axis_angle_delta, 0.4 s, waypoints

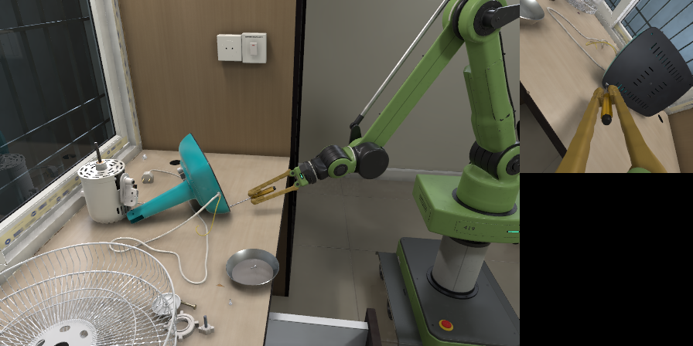R 345 -782 52, 29 -89 -36, -41 -45 79, 8. Camera 1252 -644 606, -88 -12 -46, -13 99 0

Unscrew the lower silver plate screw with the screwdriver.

position: 0.1 -0.1 -0.4; rotation: -0.29 0.89 0.36 39.4; gripper: 0.0
